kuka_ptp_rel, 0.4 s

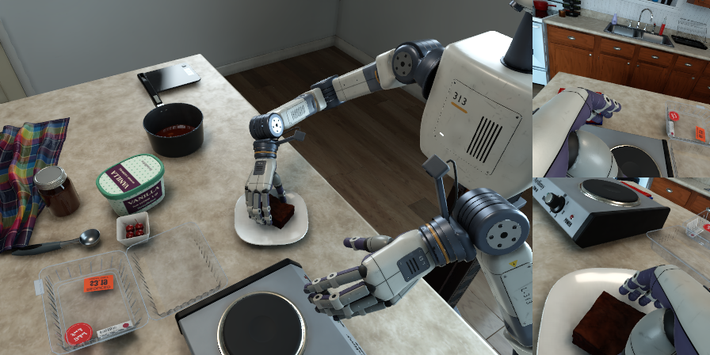R joints 8 51 -12 110 82 -60 -8, 472 -229 33, -11 40 -91, 83 54 13, 85, tips 15 -3 124, 21 96 126, 4 96 125, -13 97 121, -28 97 106. L joints 46 27 -20 123 33 -89 81, 584 121 310, 37 -67 -65, -91 -41 -10, 96, tips 15 12 123, 21 -106 124, 4 -106 125, -13 -107 122, -28 -104 102. Torso joints 771. Base. Camera 838 360 815, -36 -63 -69, -87 50 0

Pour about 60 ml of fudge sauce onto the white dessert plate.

R: PTP_REL {A1 5.27, A2 3.76, A3 2.56, A4 2.64, A5 4.18, A6 -5.19, A7 5.12}
R: GRIP(85.0)
L: PTP_REL {A1 0.00, A2 0.00, A3 0.00, A4 -0.05, A5 0.00, A6 0.03, A7 -0.02}
